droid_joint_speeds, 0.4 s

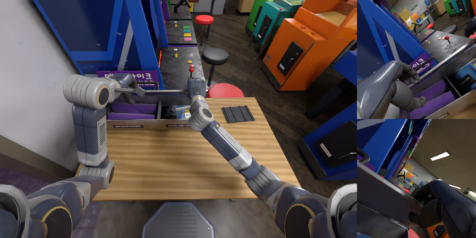R joints 23 32 -63 97 -34 -53 58, 623 -59 213, 72 1 -69, 69 1 72, 24, tips 15 27 124, 21 67 126, 4 66 125, -13 67 122, -28 69 109. L joints 18 39 -24 121 10 -101 14, 512 178 277, 30 -2 -95, -95 3 -30, 42, tips 15 -19 125, 21 -75 125, 4 -75 126, -12 -76 122, -27 -77 109. Torso joints 590. Base. Head 0 52. Camera 108 0 644, 61 0 -79, 0 -100 0

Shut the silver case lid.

[0.07, -0.17, -0.06, 0.03, -0.24, 0.12, 0.09, 0.77, 0.000, 0.000, 0.000, 0.000, 0.000, 0.000, 0.000, 0.000, 0.000, 0.000, 0.000, 0.000, 0.000, 0.000, 0.000, -0.17, 0.29, 0.00, -0.27, -0.02, -0.15, 0.14, 0.56, 0.000, 0.000, 0.000, 0.000, 0.000, 0.000, 0.000, 0.000, 0.000, 0.000, 0.000, 0.000, 0.000, 0.000, 0.000, 0.000, 0.000, 0.000, 0.000, 0.00, 0.00]
